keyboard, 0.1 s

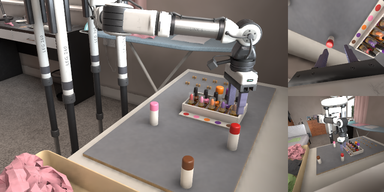R 281 387 744, 1 100 1, -15 -1 99, 52. Base. Camera 540, 0 43 90, 100 0 0

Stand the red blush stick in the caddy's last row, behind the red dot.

> a1 f8 s6
